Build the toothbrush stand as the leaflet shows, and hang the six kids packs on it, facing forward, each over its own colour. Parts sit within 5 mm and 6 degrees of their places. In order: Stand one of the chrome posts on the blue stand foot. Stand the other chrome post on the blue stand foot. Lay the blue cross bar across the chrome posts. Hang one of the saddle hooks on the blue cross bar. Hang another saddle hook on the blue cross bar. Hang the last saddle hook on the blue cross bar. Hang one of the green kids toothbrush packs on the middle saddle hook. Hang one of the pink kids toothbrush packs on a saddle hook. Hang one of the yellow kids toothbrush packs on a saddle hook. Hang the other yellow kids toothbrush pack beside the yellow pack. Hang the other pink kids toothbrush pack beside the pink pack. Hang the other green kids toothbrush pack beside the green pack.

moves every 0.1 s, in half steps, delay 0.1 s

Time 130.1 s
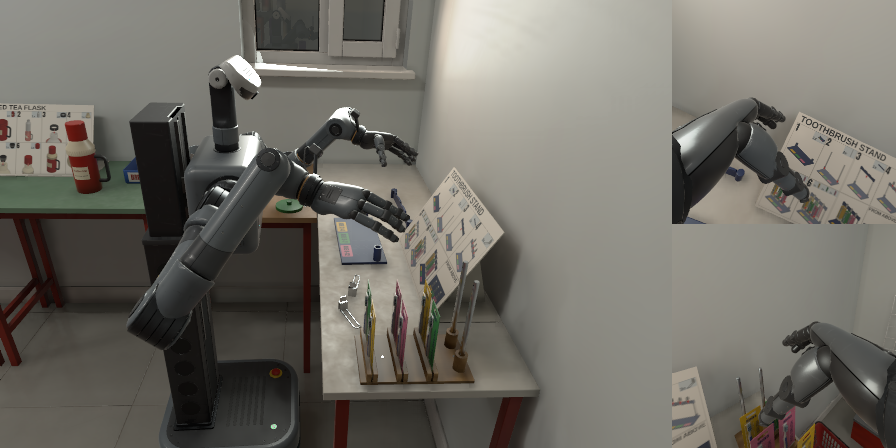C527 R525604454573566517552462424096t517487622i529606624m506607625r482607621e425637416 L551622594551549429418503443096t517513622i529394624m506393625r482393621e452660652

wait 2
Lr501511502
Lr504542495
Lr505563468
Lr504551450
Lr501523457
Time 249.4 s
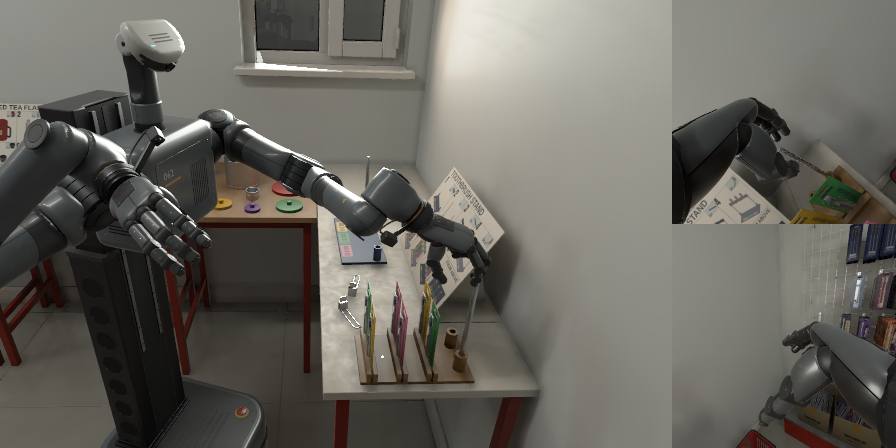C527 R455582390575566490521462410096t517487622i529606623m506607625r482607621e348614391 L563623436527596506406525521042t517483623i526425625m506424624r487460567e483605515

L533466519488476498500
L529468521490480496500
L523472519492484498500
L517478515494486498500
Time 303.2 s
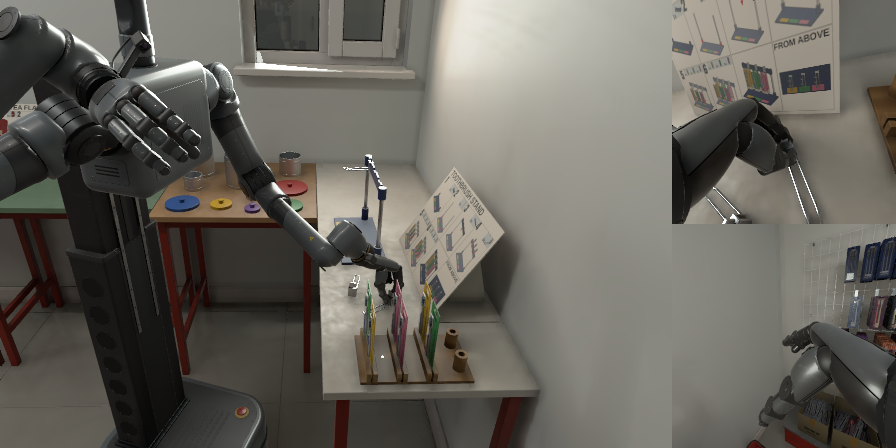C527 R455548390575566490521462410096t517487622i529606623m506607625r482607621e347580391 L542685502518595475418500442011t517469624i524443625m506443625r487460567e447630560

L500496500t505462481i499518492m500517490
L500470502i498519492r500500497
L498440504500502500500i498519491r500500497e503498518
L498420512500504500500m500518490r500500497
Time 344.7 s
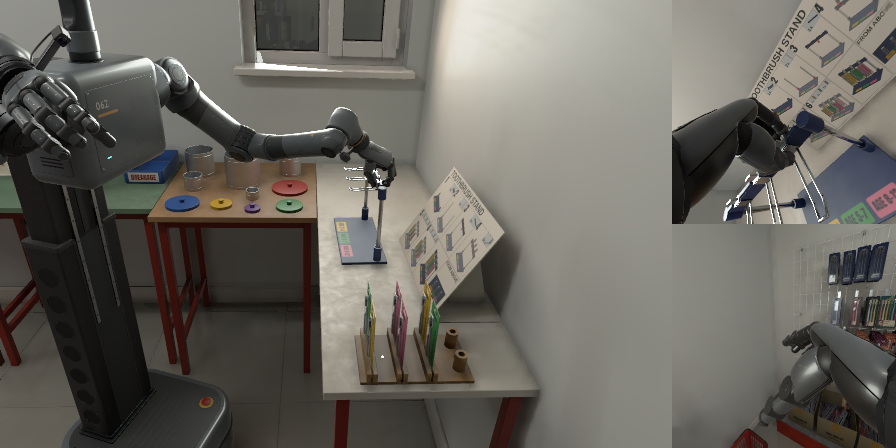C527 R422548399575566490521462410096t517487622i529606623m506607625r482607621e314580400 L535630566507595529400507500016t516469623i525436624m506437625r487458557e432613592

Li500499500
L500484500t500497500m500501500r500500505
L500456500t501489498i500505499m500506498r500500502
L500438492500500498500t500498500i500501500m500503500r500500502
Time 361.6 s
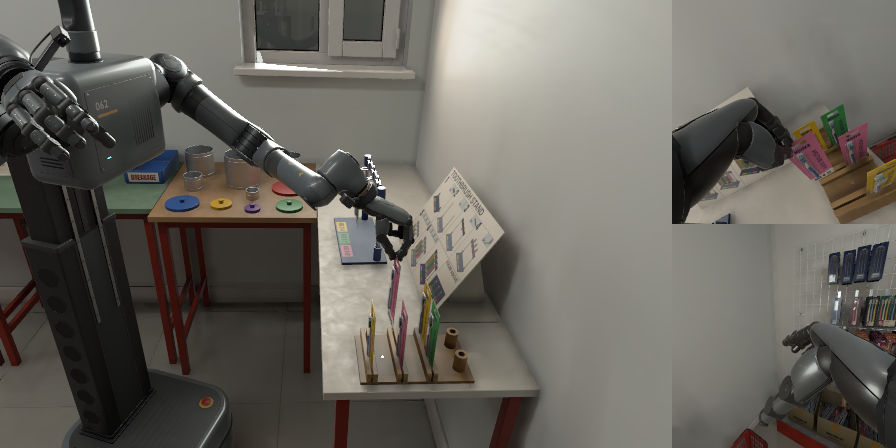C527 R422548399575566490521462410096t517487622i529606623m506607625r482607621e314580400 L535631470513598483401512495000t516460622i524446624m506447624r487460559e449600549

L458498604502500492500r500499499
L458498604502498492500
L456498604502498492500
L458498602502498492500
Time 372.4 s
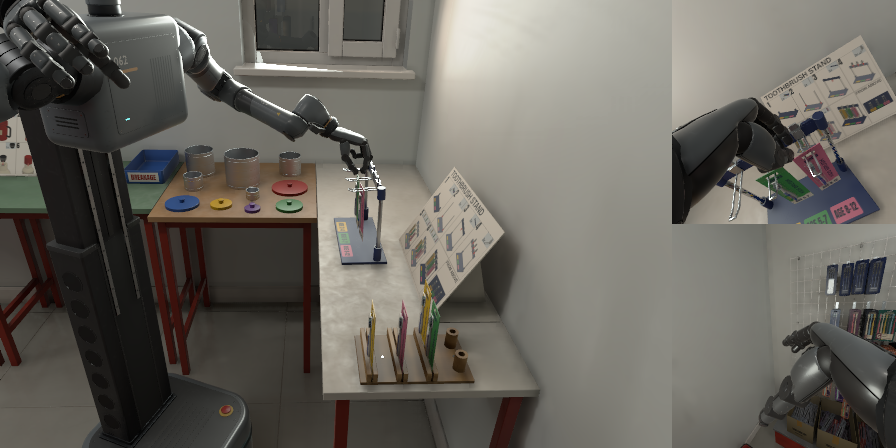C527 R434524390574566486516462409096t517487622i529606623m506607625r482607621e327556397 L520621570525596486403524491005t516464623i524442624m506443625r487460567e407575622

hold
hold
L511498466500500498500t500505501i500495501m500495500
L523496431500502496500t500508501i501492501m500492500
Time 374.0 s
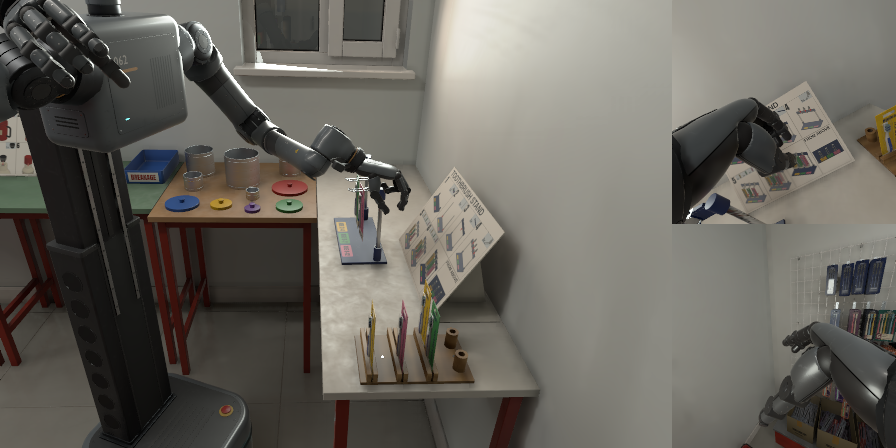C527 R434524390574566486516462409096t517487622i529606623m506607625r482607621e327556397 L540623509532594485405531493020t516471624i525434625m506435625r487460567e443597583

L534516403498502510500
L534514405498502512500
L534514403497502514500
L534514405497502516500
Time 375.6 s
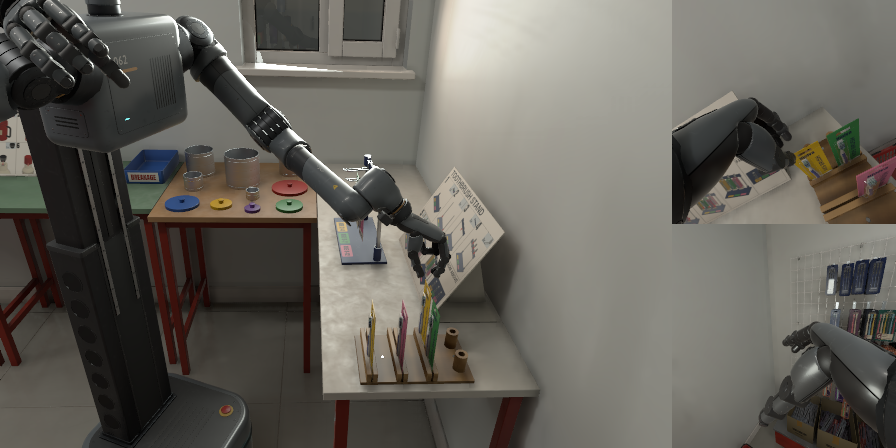C527 R434524390574566486517462409096t517487622i529606623m506607625r482607621e327556397 L555640464511598482401510496014t516468624i525436625m506438625r487460567e461584535

L500518502t500494500i500505500m500506500
Lt500495500i500505500m500505500
Lt500498500i500505500
Lt500501499i499505500m500500499
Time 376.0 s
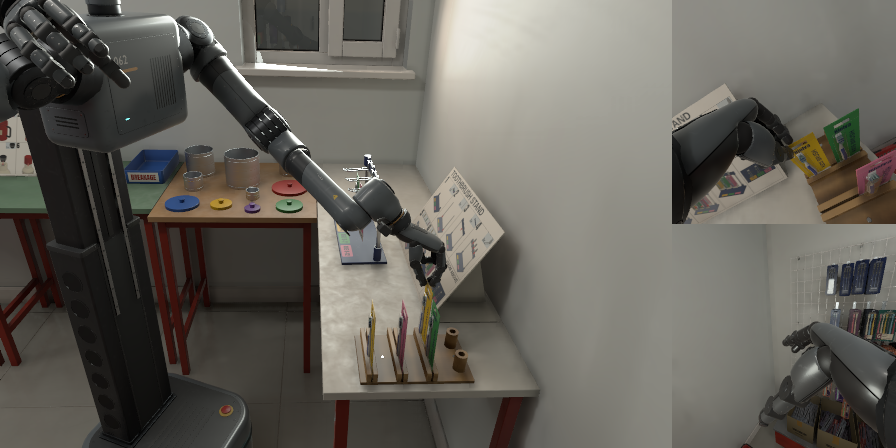C527 R434524390574566486517462409096t517487622i529606623m506607625r482607621e327556397 L555645464511598482401510496001t516461624i524443625m506444625r487460567e460584533

Lt501496499i500501500m500502499
Lt502481493i500506497m500508496r500500498
Lt505467485i499513493m500515492r500500497
Lt506461478i498519491m500520489
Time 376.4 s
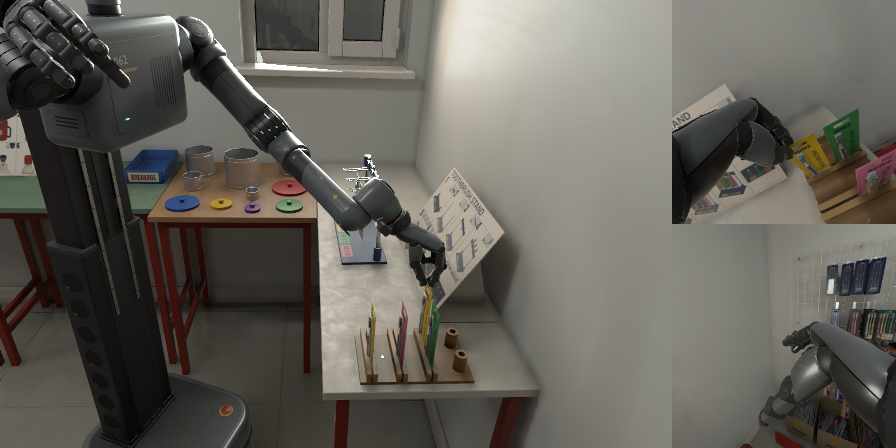C527 R434524390574566486517462409096t517487622i529606623m506607625r482607621e327556397 L555645464511598482401510496000t516460624i524444625m506445625r487460566e460584533

L500494500i498520491r500500497
L498470498t507463479r500500497
L498444500m500520488r500500497e511502526
L490436512r500500497e512506546
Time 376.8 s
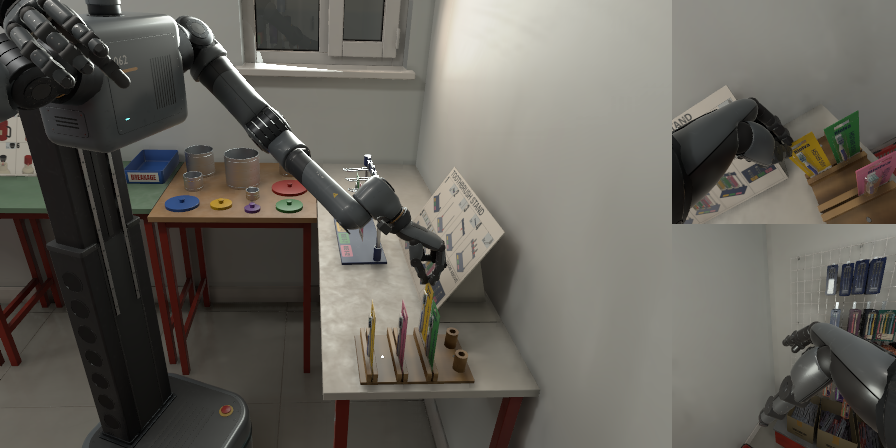C527 R434524390574566486517462409096t517487622i529606623m506607625r482607621e327556397 L555642464511598482401510496000t516458623i524445625m506445625r487459562e461584534

L475444527e504516560
L454456548502500500500r500499497e487534578
L439470568e471544589
L429480579e458544596
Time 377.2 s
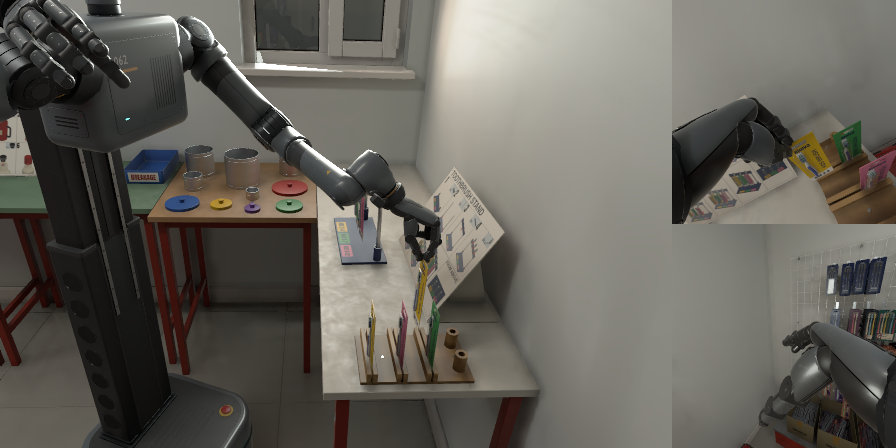C527 R434524390574566486517462409096t517487622i529606623m506607625r482607621e327556397 L549630469511598482401511496000t516458623i524445625m506445625r487459559e461588547

L427484581500500500500r500499499e452538594
L427488583e448530592
L431490585
L435492588
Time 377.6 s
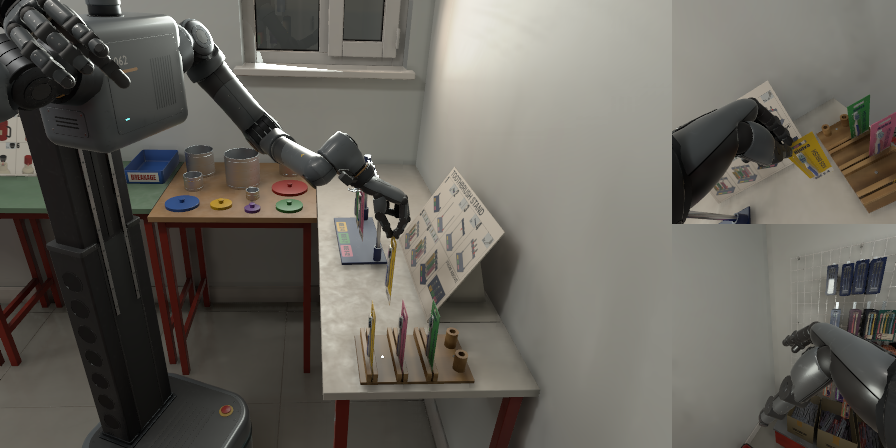C527 R434524390574566486517462409096t517487622i529606623m506607625r482607621e327556397 L534626487512598482401512495000t516458623i524445625m506445625r487458557e451597568

L438492592502500500500
L440494596502500498500
L446496598500500498500
L454498600500500498500e431478589
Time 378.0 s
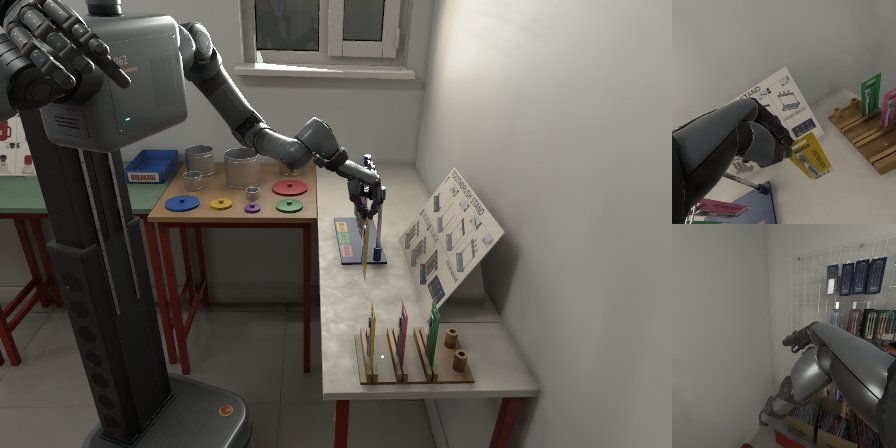C527 R434524390574566486517462409096t517487622i529606623m506607625r482607621e327556397 L520624507513598483401513495000t516458623i524445625m506445625r487458557e437599587

L462500603500498496500e431468585
L472504605500498496500
L478506607502500496500
L480506607502500496500
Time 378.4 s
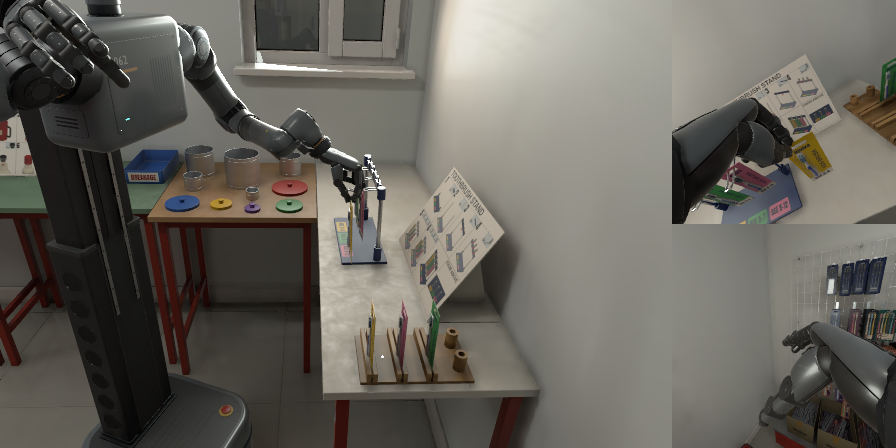C527 R434524390574566486517462409096t517487622i529606623m506607625r482607621e327556397 L512624530516597482401516494000t516458623i524445625m506445625r487458557e420593605

L478506607500498494500
L476506607500498494500
L476504607500498494500
L476504607500498494500e423444529
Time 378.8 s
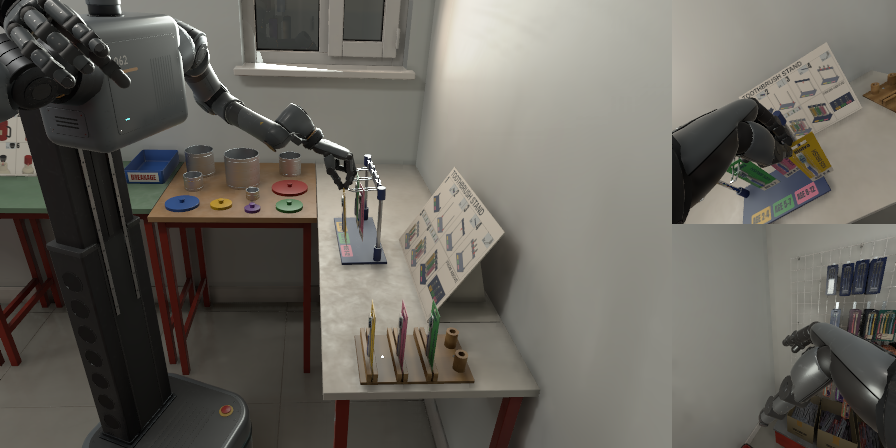C527 R434524390574566486517462409096t517487622i529606623m506607625r482607621e327556397 L507625554520596483402520494000t516458623i524445625m506445625r487458557e403582617

L476506607502498492500e427446521
L474506607502498492500e430452511
L474504605500498494500
L480504601500498494500t508464480i498520490m500520487r500499499
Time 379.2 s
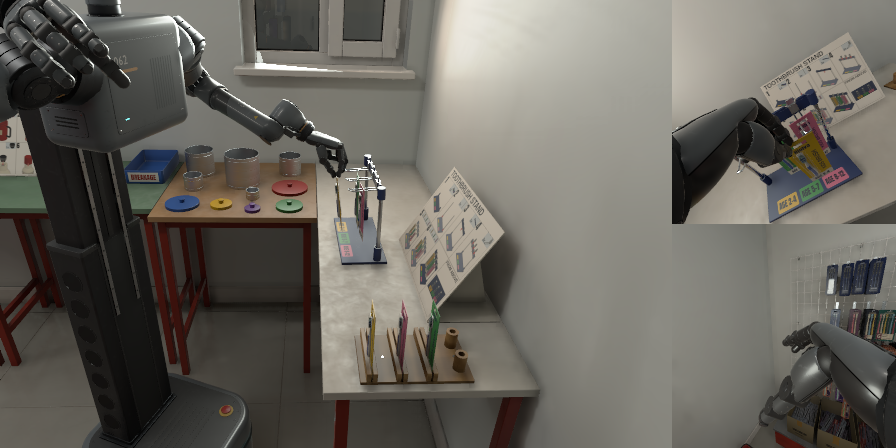C527 R434524390574566486517462409096t517487622i529606623m506607625r482607621e327556397 L502626578526595484403525493000t516458623i524445625m506445625r487458557e386570622

L486506598502498494500
L499508586502498496500
L509510576500498496500
L518510561
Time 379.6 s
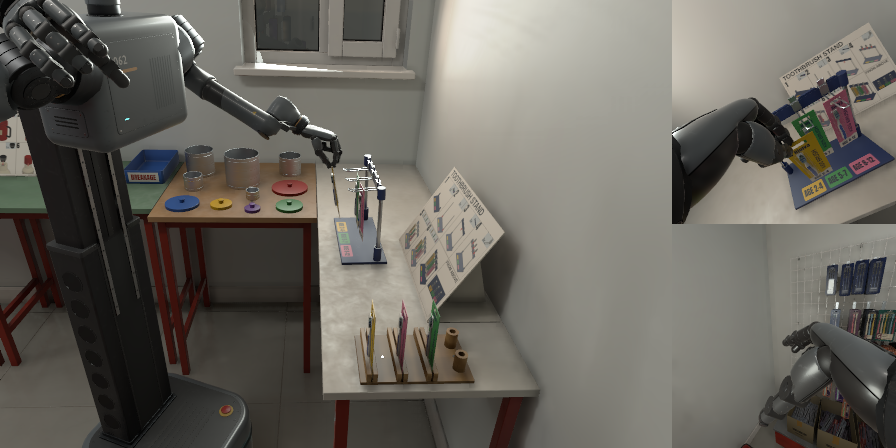C527 R434524390574566486517462409096t517487622i529606623m506607625r482607621e327556397 L499627598530594485405529492000t517458623i524445624m506446624r486457556e379563623

L520508541
L513504521
hold
hold
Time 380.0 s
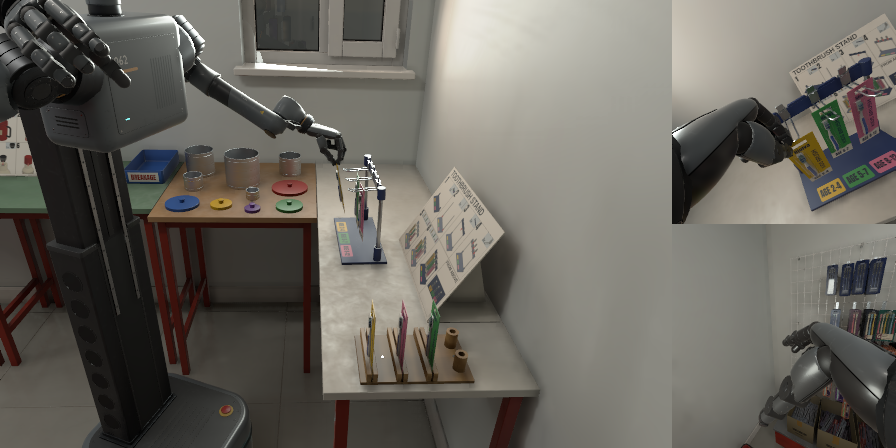C527 R434524390574566486517462409096t517487622i529606623m506607625r482607621e327556397 L503629608531594485405530492000t517458623i524445624m506446624r486457556e382561624

hold
hold
L514504503500502498500
L526506507500506498500
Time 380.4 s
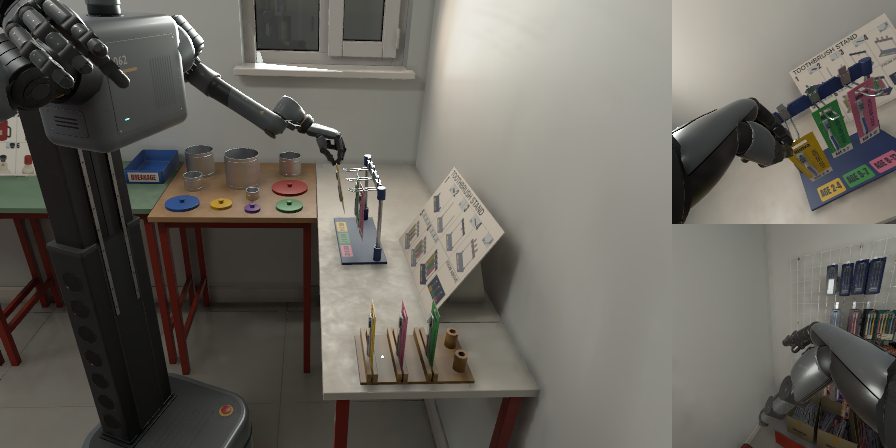C527 R434524390574566486516462409096t517487622i529606623m506607625r482607621e327556397 L502629608531594485405530491000t517458623i524445624m506446624r486457556e382561624

L528506507
L524506505
L522504503
L518504501
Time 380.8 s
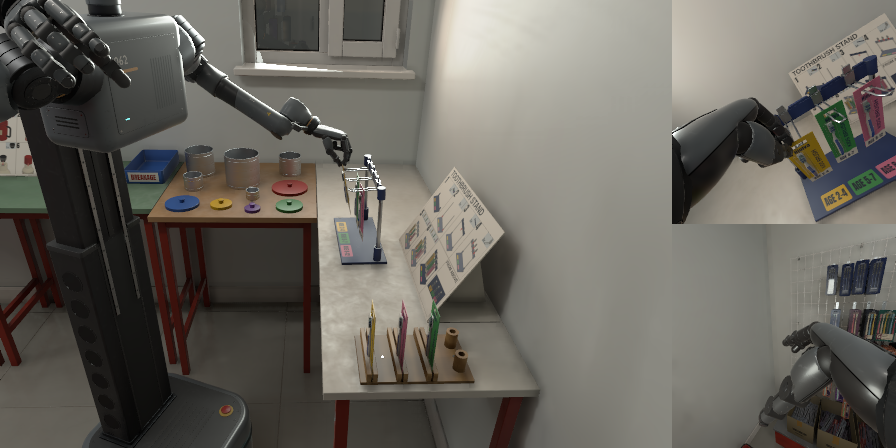C527 R434524390574566486517462409096t517487622i529606623m506607625r482607621e327556397 L508631609531594484405531494000t517458623i524445624m506446624r486457556e387562626

L512500500502500500500
hold
hold
hold
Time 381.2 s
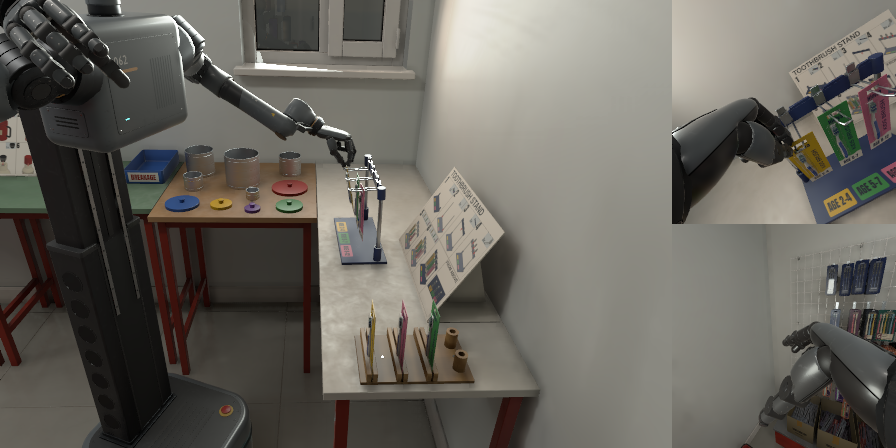C527 R434524390574566486517462409096t517487622i529606623m506607625r482607621e327556397 L511631609531594485405530494000t517458623i524445624m506446624r486457556e390562626

hold
hold
L514500501500498506500
L530498501498496510500
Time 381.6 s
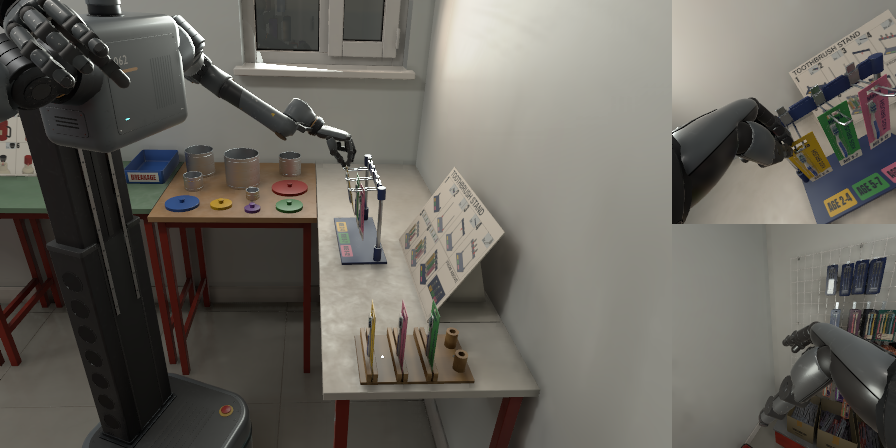C527 R434524390574566486517462409096t517487622i529606623m506607625r482607621e327556397 L511631609531594485405531494000t517458623i524445624m506446624r486457556e390562626

L534496501498496512500
L530496503500498510500
L516498503500498506500
L504498500
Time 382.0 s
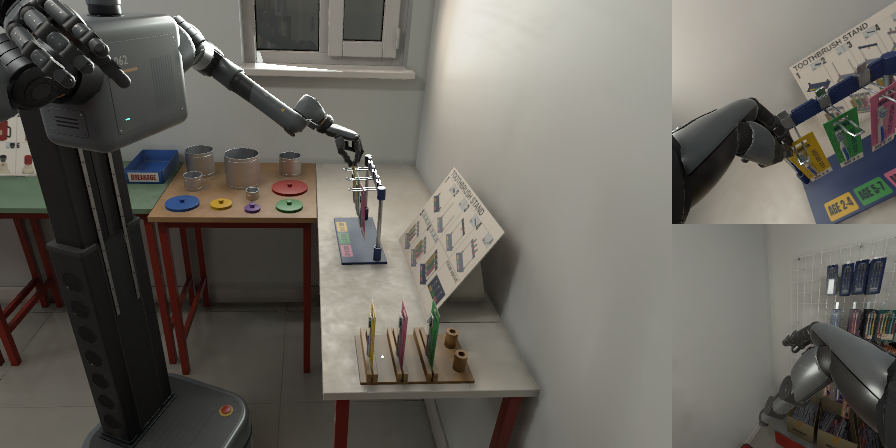C527 R434524390574566486517462409096t517487622i529606623m506607625r482607621e327556397 L517631610524596484403523492000t517458623i524445624m506446624r486457556e400556629

hold
hold
hold
Lt506467483i499518491m500518489
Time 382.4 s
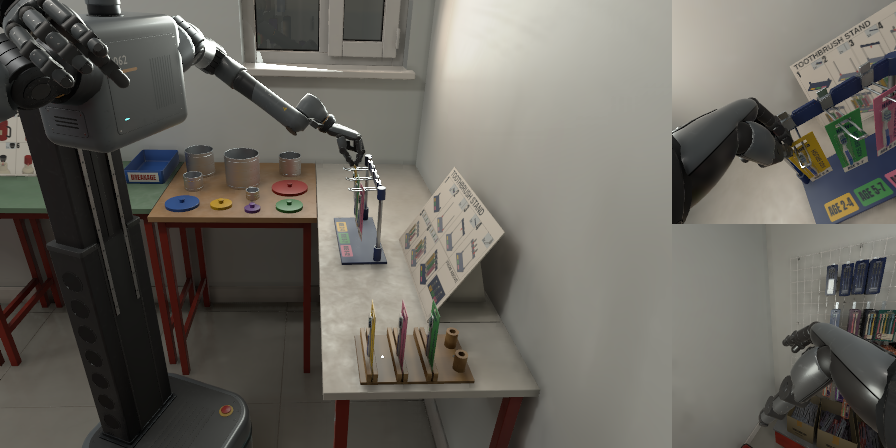C527 R434524390574566486516462409096t517487622i529606623m506607625r482607621e327556397 L517631610523596484403522491000t517458623i524445624m506446624r486457556e401556629

Lt502484494i499508497m500509496
Lt500501500i500499500m500499500
Li500499500
Lt500501500i500499500m500498500
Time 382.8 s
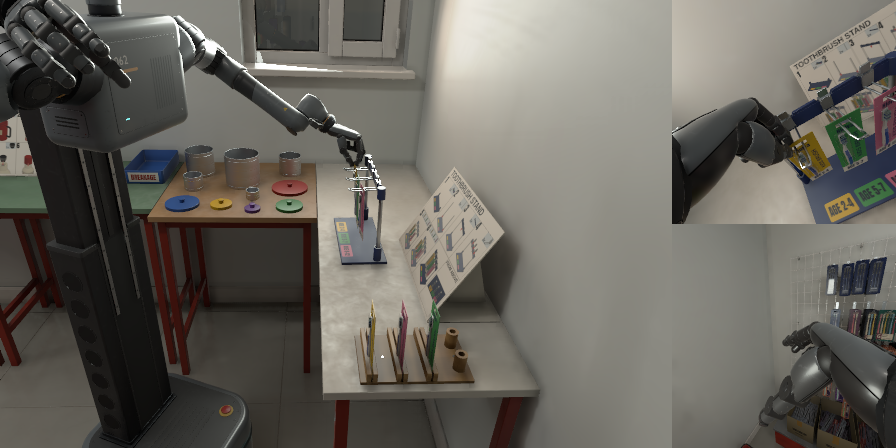C527 R434524390574566486517462409096t517487622i529606623m506607625r482607621e327556397 L517631610523596484403522491000t516460624i524444625m506445625r486457556e401556629

Lt500501500i500498500
Lt500501500m500498500
Lt500501499m500499499
Lt500502500r500501502
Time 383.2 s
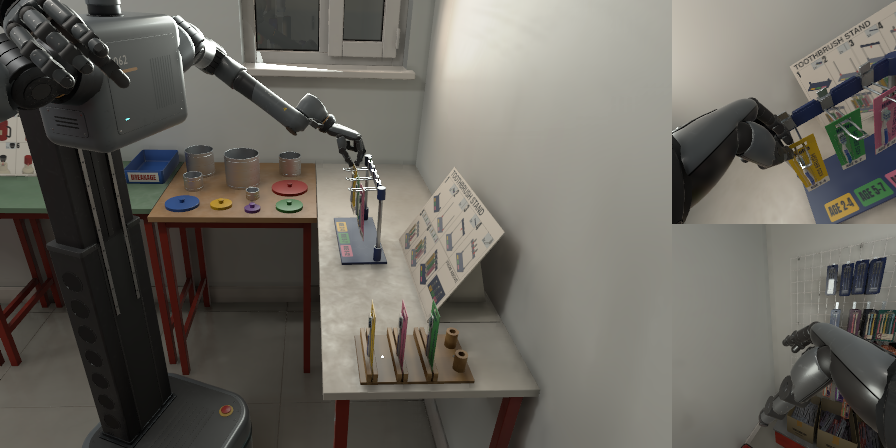C527 R434524390574566486517462409096t517487622i529606623m506607625r482607621e327556397 L517631610523596484403522491003t516462624i525442625m506443625r486457556e401556629

Li500501500r500502505
Lr500503506
Lm500500501r500502506
Lr500501505
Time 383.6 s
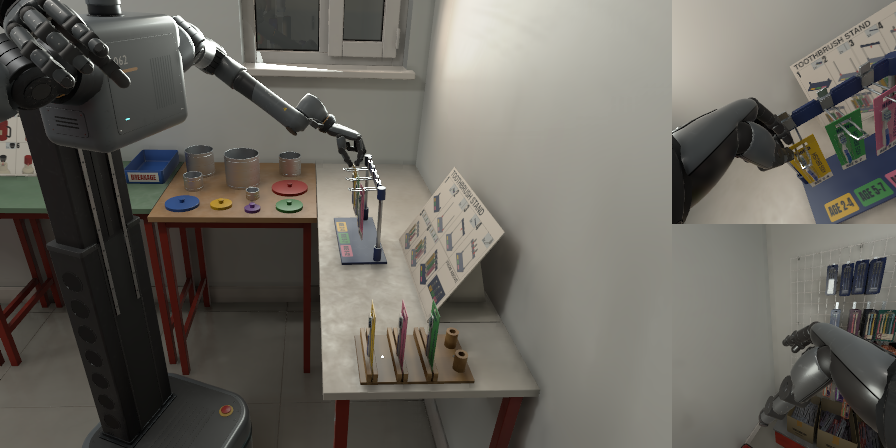C527 R434524390574566486517462409096t517487622i529606623m506607625r482607621e327556397 L517631610523596484403522491005t516463624i524442625m506442624r487459561e401556629

Lr500500504
hold
hold
hold
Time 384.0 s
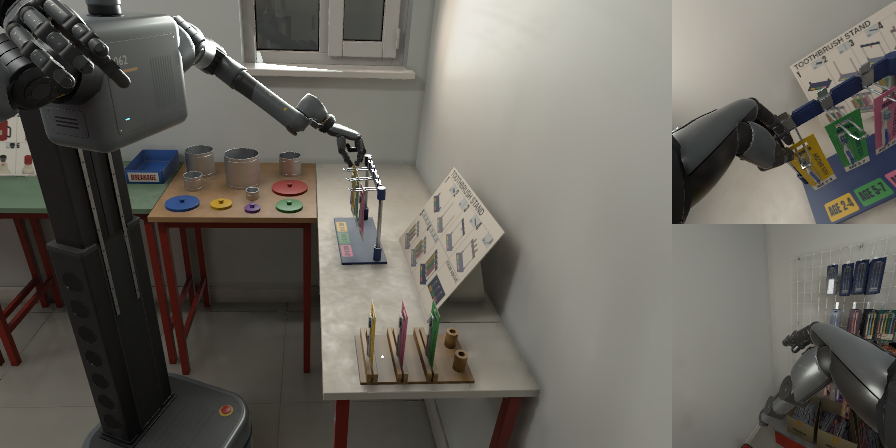C527 R434524390574566486517462409096t517487622i529606623m506607625r482607621e327556397 L517631610523596484403522491005t516463624i524442625m506442625r487460566e401556629

hold
hold
hold
hold
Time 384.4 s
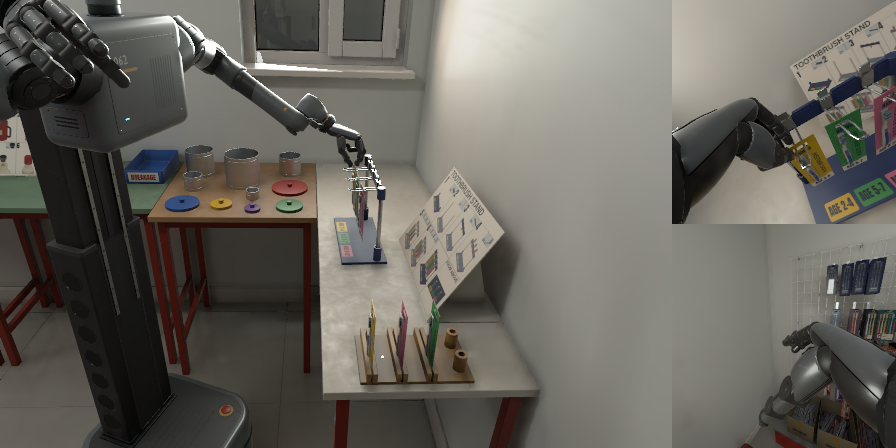C527 R434524390574566486517462409096t517487622i529606623m506607625r482607621e327556397 L517631610523596484403522491005t516463624i524442625m506442625r487460566e401556629

hold
hold
L500494500
L496474500
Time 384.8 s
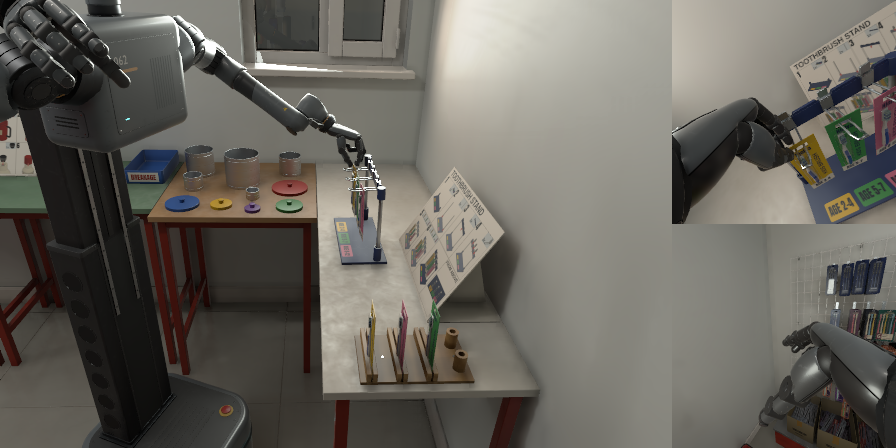C527 R434524390574566486517462409096t517487622i529606623m506607625r482607621e327556397 L517631610523596484403522491005t516463624i524442625m506442625r487460566e401556629

L492454500e496450510
L492452498e494446510
L494462496e498460506
L496480498e496482502
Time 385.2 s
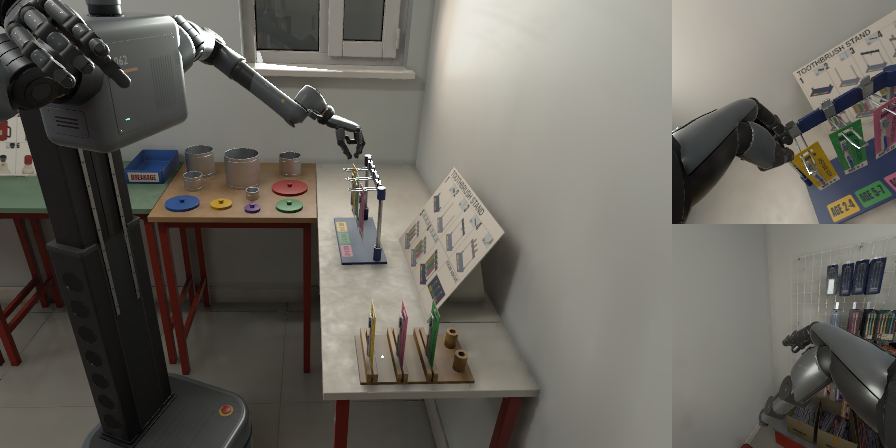C527 R434524390574566486517462409096t517487622i529606623m506607625r482607621e327556396 L516623610523596485403522491005t516463624i524442625m506442625r487460566e400548631

Le498496500
hold
hold
L500500500
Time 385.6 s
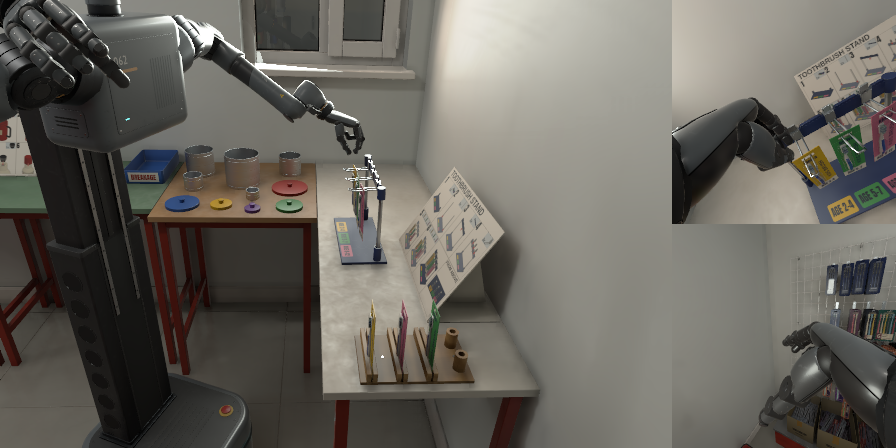C527 R434524390574566486516462409096t517487622i529606623m506607625r482607621e327556397 L515620610523596485403522491005t516463624i524442625m506442625r487460566e400545631

hold
Le494512498
Le486528495
Le482540493
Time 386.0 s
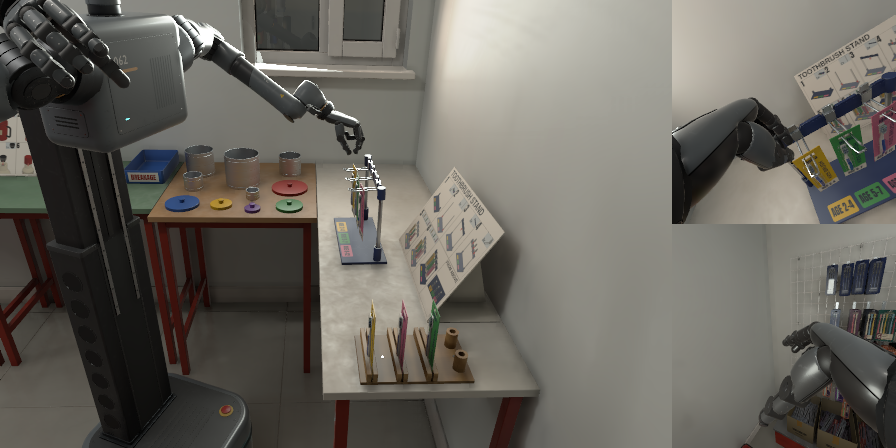C527 R434524390574566486516462409096t517487622i529606623m506607625r482607621e327556397 L515620610523596485403522491005t516463624i524442625m506442625r487460566e399546631

Le478550489
Le479558485
Le479564479
L498500498500500502500e483564477
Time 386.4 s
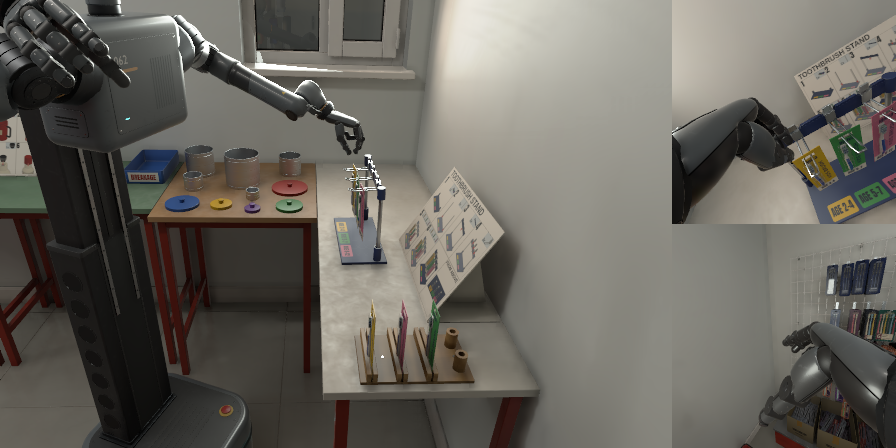C527 R434524390574566486517462409096t517487622i529606623m506607625r482607621e327556397 L516620610523596485403522491005t516463624i524442625m506442625r487460566e395557629

Le491538486
hold
hold
hold
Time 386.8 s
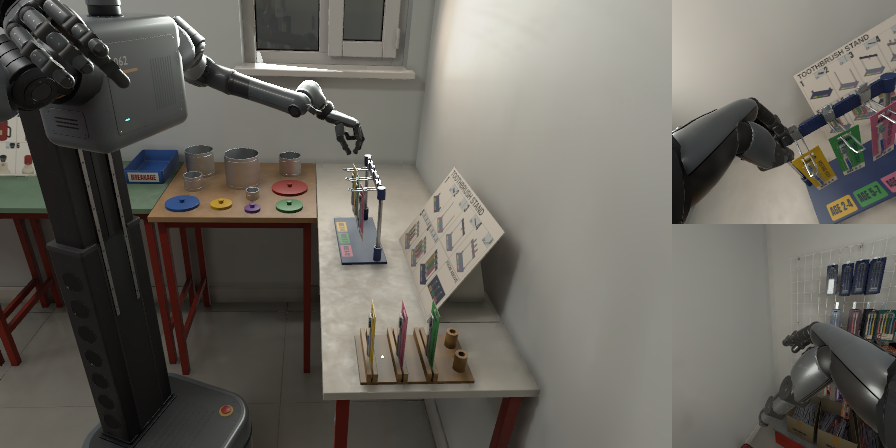C527 R434524390574566486517462409096t517487622i529606623m506607625r482607621e327556396 L515620610523596485403522491005t516463624i524442625m506442625r487460566e393565626

L496512494498480500500t501505500i500496500m500496500
L492522488496458502500t501510500i501491500m500491500
L495518486492444502500i501491500m500491500
L496514488492436502500t500506500
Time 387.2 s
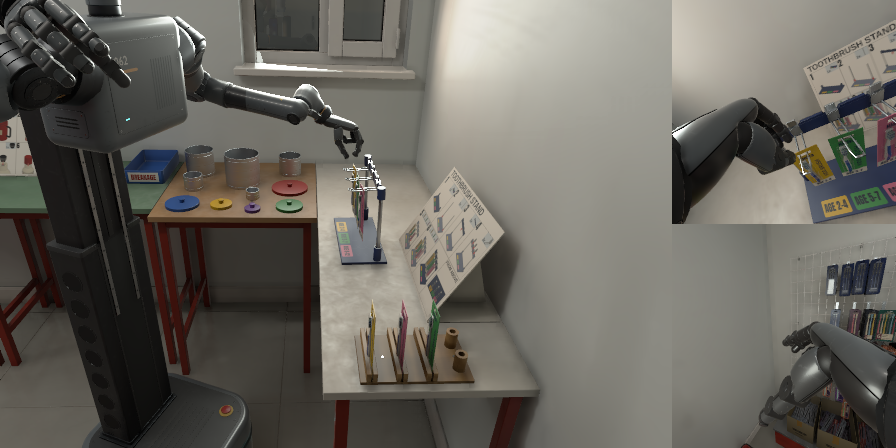C527 R434524390574566486517462409096t517487622i529606623m506607625r482607621e327556396 L515623608525596487406520471017t517470624i525436625m506436625r487460566e391575620

L496510490492430500500
L498510492492430500500
L498508492490430498500
L498508494492430496500
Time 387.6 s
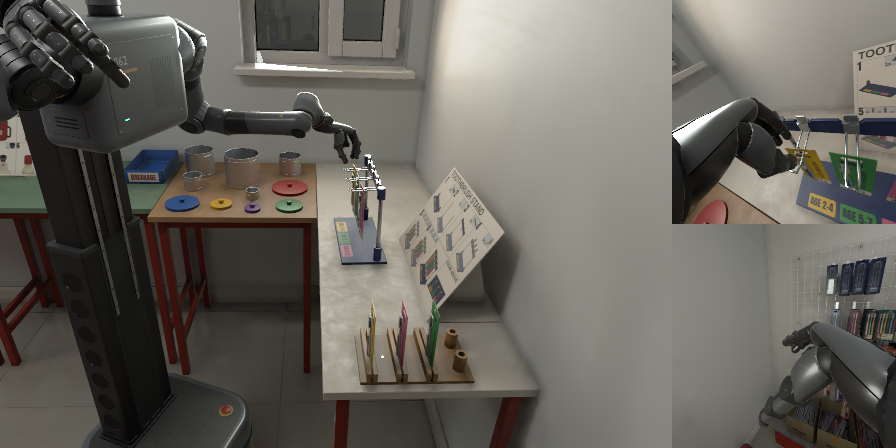C527 R434524390574566486516462409096t517487622i529606623m506607625r482607621e327556396 L514625607530595493433516427025t517473624i525433625m506433625r487460566e393595603

L498508494492430496500
L498506494492430496500e554534436
L498506492494430494500
L498508494496432494500
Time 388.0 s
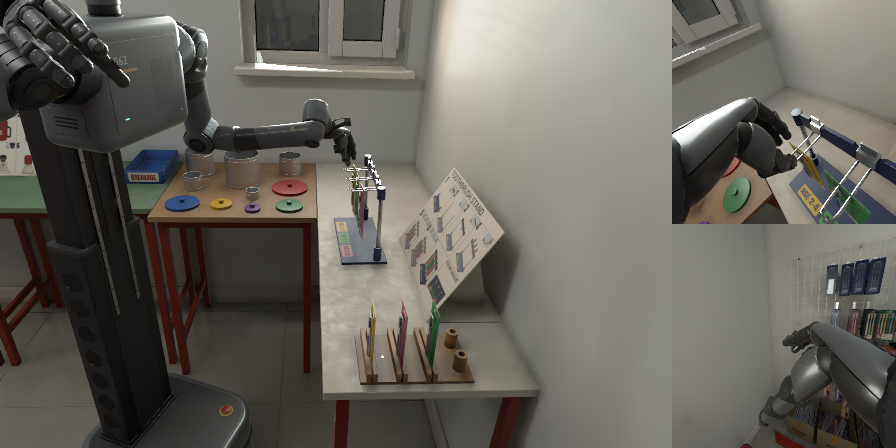C527 R434524390574566486516462409096t517487622i529606623m506607625r482607621e327556397 L514626606534594503480511403025t517474624i525433625m506432625r487460566e403606588

L500508494496440494500
L500504496496452494500e547508464
L500502498498466496500
L498502500500480498500
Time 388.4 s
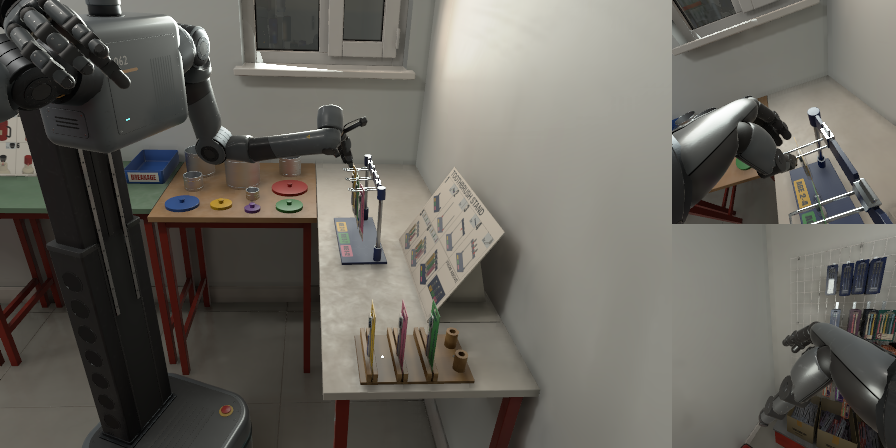C527 R434524390574566486517462409096t517487622i529606623m506607625r482607621e327556397 L513628605535593514521507402025t517474624i525432625m506432625r487460566e414609576

L498502500500490498500
L500500502
hold
hold
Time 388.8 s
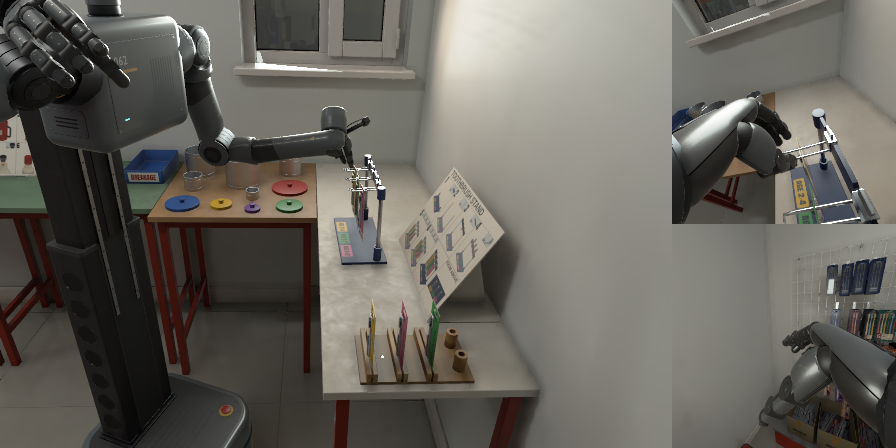C527 R434524390574566486516462409096t517487622i529606623m506607625r482607621e327556397 L513628605535592517528507404025t517474624i525433625m506432625r487460566e417609574

L498520502500500502500
L498540502
L504538502
L512520502
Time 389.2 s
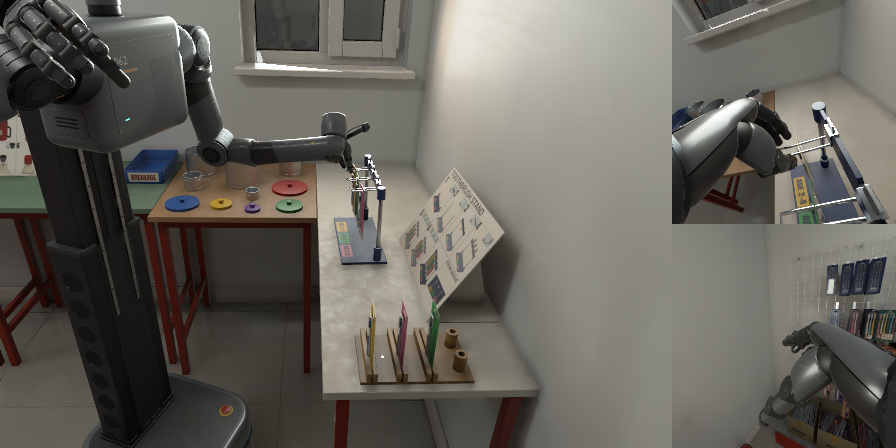C527 R434524390574566486517462409096t517487622i529606623m506607625r482607621e327556397 L513634605534593517528507404025t517474624i525433625m506432625r487460566e416610574

L518508503
L520500503
L522498503
L522496503
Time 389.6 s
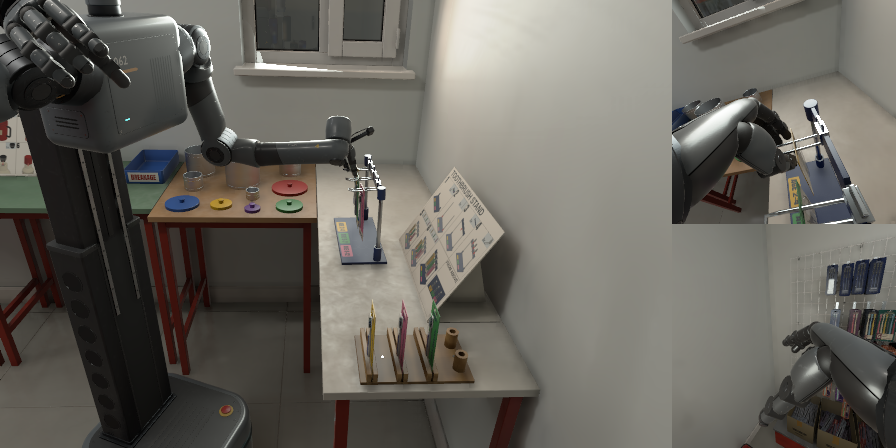C527 R434524390574566486517462409096t517487622i529606623m506607625r482607621e327556397 L517635606534593517528507404025t517474624i525433625m506432625r487460566e419609573

L522498503
L520498503
L512498502
hold
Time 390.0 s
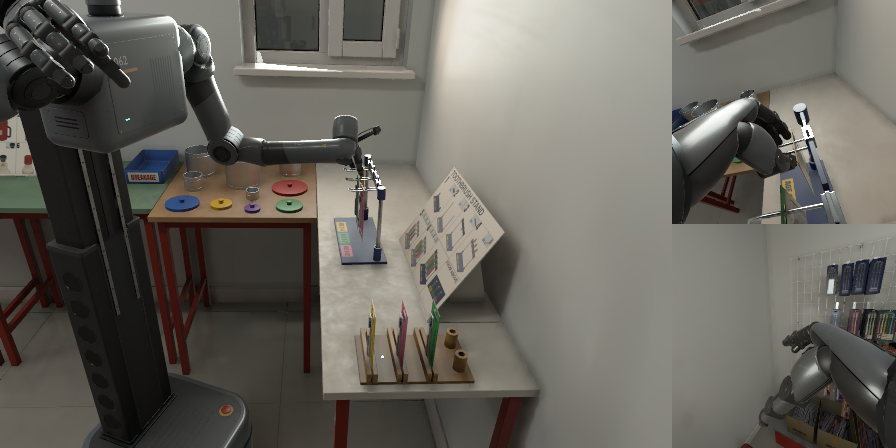C527 R434524390574566486517462409096t517487622i529606623m506607625r482607621e327556397 L522635606534593517528507404025t517474624i525433625m506432625r487460566e424608573

hold
hold
L486490497
L474480495
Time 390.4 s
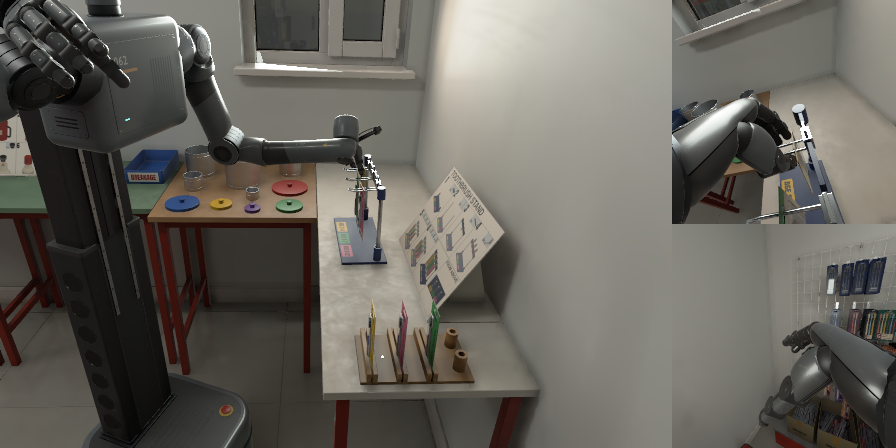C527 R434524390574566486516462409096t517487622i529606623m506607625r482607621e327556397 L521634606534593517528507404025t517474624i525433625m506432625r487460566e424608573

L474464487e484502505
L481452475
L488454454
L492468436500502502500
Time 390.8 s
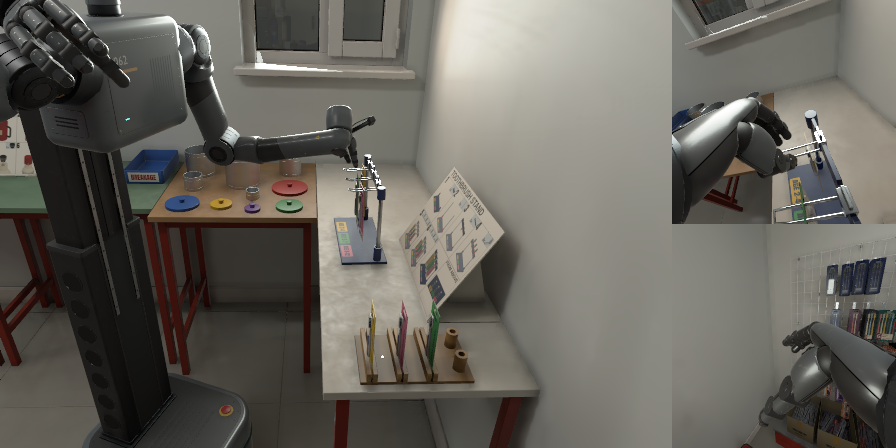C527 R434524390574566486516462409096t517487622i529606623m506607625r482607621e327556397 L516626602534592517528507404025t517474624i525432625m506432625r487460566e421609574

L495494430
L495520434
L494528450
L495524468
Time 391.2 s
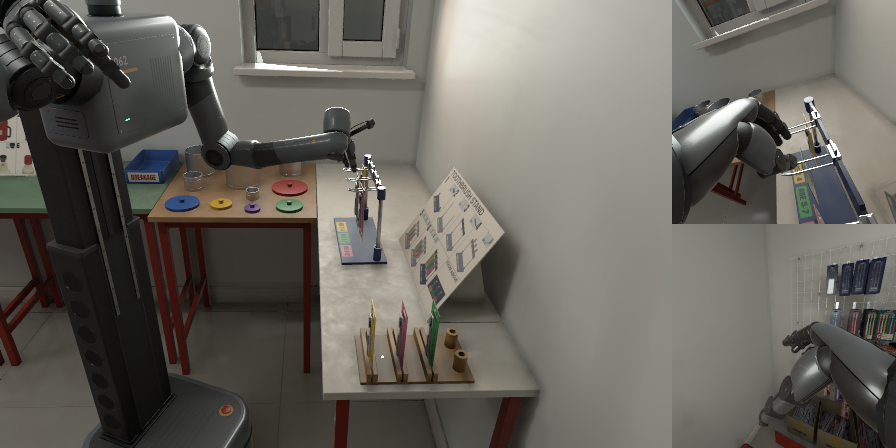C527 R434524390574566486516462409096t517487622i529606623m506607625r482607621e327556397 L515626588533593516527507404025t517474624i525433625m506432625r487460566e421610567

L497514486
hold
hold
hold
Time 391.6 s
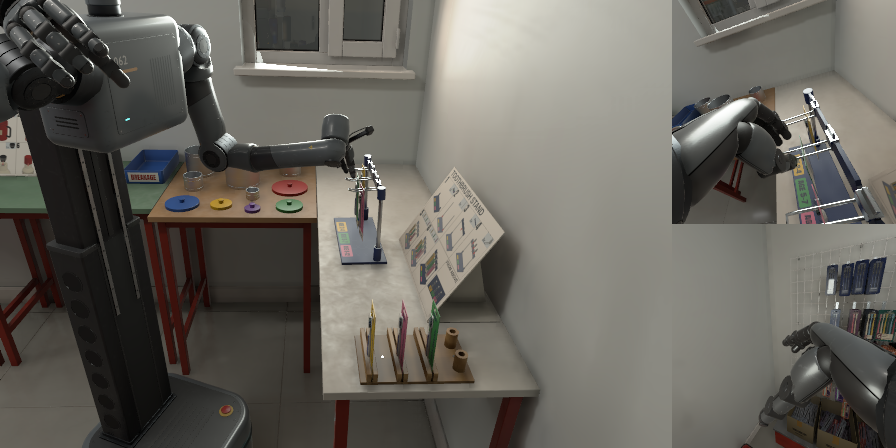C527 R434524390574566486517462409096t517487622i529606623m506607625r482607621e327556397 L514628585534593516527507404025t517474624i525433625m506432625r487460566e420610565

hold
hold
L502518504500500498500e496500508
L506536506e492500510
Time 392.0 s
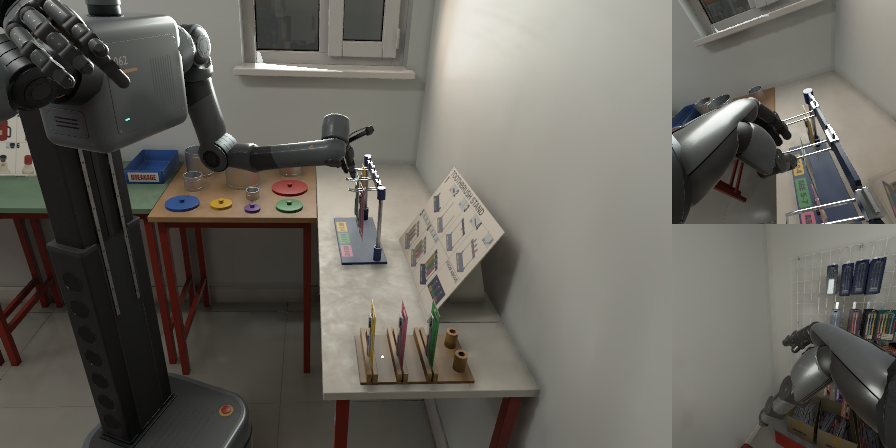C527 R434524390574566486517462409096t517487622i529606623m506607625r482607621e327556397 L515629585534593516527507404025t517474624i525433625m506432625r487460566e420610565

L510534506
L514520503
L516506501
L520500501
